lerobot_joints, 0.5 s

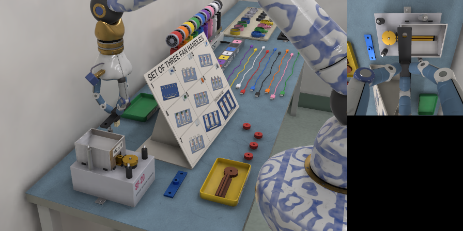R joints 0 39 1 78 -1 64 32, 602 7 226, -1 -1 -100, 86 -50 0, 13, tips 0 -15 146, 13 7 146, -12 7 146. Torso joints 589. Base. Camera 122 797 714, 33 -81 -49, -92 -38 0
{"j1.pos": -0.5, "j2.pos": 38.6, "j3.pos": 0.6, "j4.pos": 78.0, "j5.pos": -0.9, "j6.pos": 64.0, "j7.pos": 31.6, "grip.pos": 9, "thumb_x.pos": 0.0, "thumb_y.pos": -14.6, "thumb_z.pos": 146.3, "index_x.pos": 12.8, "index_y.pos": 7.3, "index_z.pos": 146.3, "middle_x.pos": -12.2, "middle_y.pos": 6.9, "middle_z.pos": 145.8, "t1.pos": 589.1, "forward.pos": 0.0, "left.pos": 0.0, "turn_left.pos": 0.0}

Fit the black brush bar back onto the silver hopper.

{"j1.pos": -2.8, "j2.pos": 48.7, "j3.pos": 0.7, "j4.pos": 68.0, "j5.pos": -0.9, "j6.pos": 63.3, "j7.pos": 33.7, "grip.pos": 0, "thumb_x.pos": 0.0, "thumb_y.pos": -6.6, "thumb_z.pos": 142.3, "index_x.pos": 4.8, "index_y.pos": -0.7, "index_z.pos": 141.3, "middle_x.pos": -5.8, "middle_y.pos": 2.9, "middle_z.pos": 142.4, "t1.pos": 589.2, "forward.pos": 0.0, "left.pos": 0.0, "turn_left.pos": 0.0}
